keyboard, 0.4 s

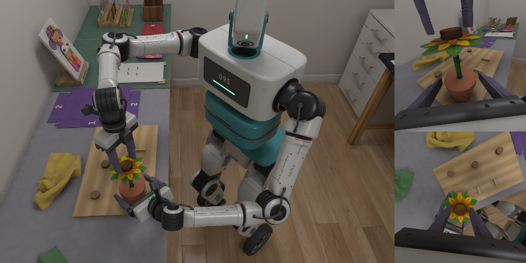R -228 756 587, 0 100 0, 52 0 85, 56. L -226 898 586, -61 43 67, 74 0 67, 112. Base. Camera 966, 0 72 69, 100 0 0

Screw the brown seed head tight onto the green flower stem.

R> d11 r51 w21 L> d35 r25 s39
